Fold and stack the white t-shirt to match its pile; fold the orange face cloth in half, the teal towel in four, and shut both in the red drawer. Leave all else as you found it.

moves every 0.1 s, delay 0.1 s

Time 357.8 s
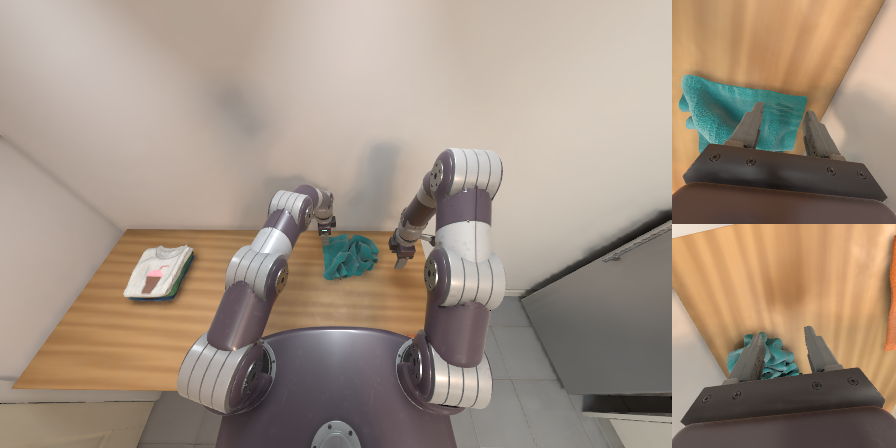C551 R560683351500600499502499400056e558562322 L492701386500600500489500599056e478600334 E500552

hold
L500504500
L501509501
L501514502500499500500
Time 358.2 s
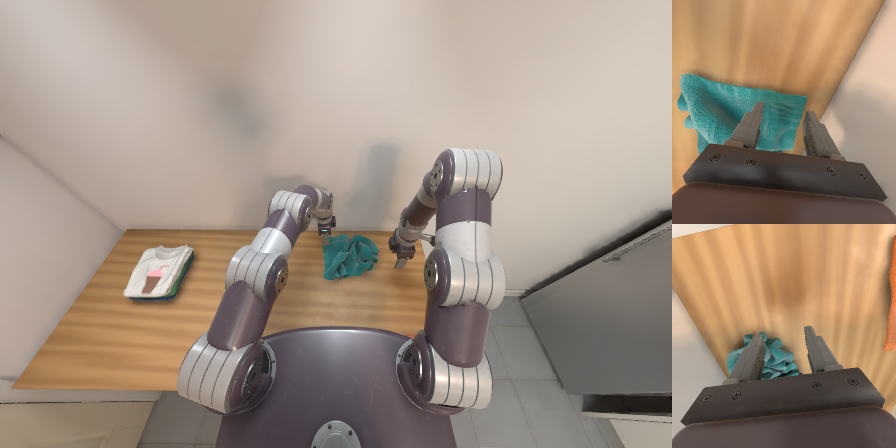C551 R560683351500600499502499400056e558562322 L492702386500600500489500599056e478602334 E500552

L501517502501498500500
L502518502501498500500
L502518502
L501515502500499500500
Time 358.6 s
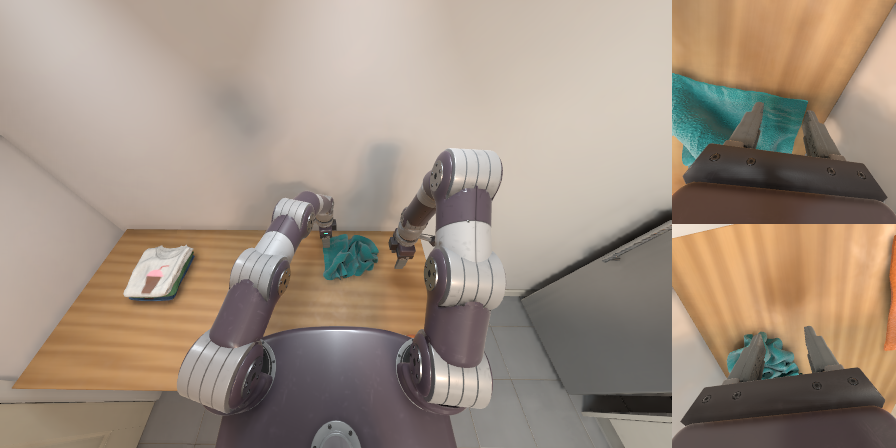C551 R560683351500600499502499400056e558562322 L493709388500600500486500599056e479610335 E500552

L500511501
L500505501
hold
hold
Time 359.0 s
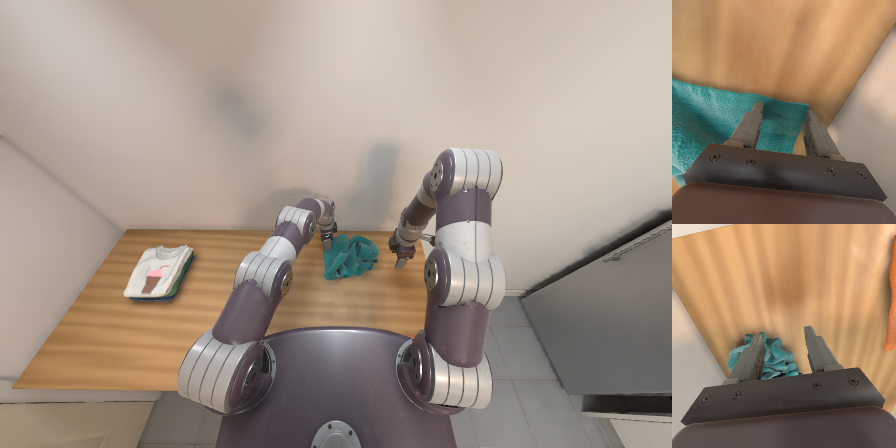C551 R560683351500600499502499400056e558562322 L493714389500600500486500599056e479615335 E500552

hold
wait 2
L500501498
L500502498
L499503499
